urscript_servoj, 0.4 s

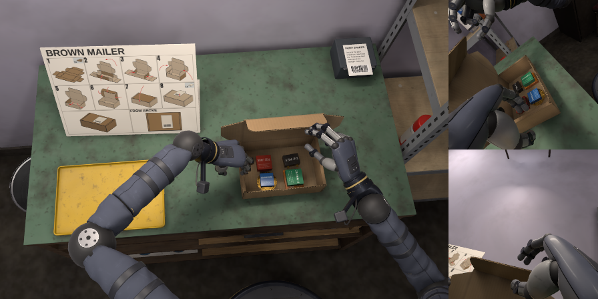R joints 13 25 -26 127 -2 -27 50, 538 -52 263, 68 61 -40, 53 -4 85, 34, tips 15 22 125, 23 72 125, 6 72 125, -10 40 66, -22 40 59. L joints 85 48 -97 93 117 -53 -52, 522 141 111, -2 -3 -100, -9 100 -3, 38, tips 15 -22 125, 24 -72 125, 7 -78 128, -10 -40 66, -21 -39 60. Torso joints 681. Base. Camera 145 201 1266, 36 -3 -93, -8 -100 0
servoj([0.2276, 0.4277, -0.4613, 2.2227, -0.0266, -0.4634, 0.8783]) # right
rq_move(164) # right
set_thumb([0.015, 0.022, 0.125]) # right
set_index([0.023, 0.072, 0.125]) # right
set_middle([0.006, 0.072, 0.125]) # right
set_ring([-0.010, 0.040, 0.066]) # right
set_little([-0.022, 0.040, 0.059]) # right
servoj([1.4882, 0.8414, -1.6934, 1.6297, 2.0465, -0.9179, -0.9081]) # left
rq_move(154) # left
set_thumb([0.015, -0.022, 0.125]) # left
set_index([0.024, -0.072, 0.125]) # left
set_middle([0.007, -0.078, 0.128]) # left
set_ring([-0.010, -0.040, 0.066]) # left
set_little([-0.021, -0.039, 0.060]) # left
set_torso([0.681])
set_base([0.000, 0.000, 0.0000])

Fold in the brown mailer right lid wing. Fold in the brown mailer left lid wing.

servoj([0.2597, 0.3784, -0.3314, 2.3515, 0.1204, -1.0387, 1.0578]) # right
rq_move(161) # right
servoj([1.4760, 1.0251, -1.6900, 1.6811, 2.1265, -0.7347, -0.6306]) # left
rq_move(162) # left
set_middle([0.007, -0.072, 0.125]) # left
set_ring([-0.010, -0.040, 0.065]) # left
set_torso([0.682])
set_base([0.000, 0.000, 0.0001])
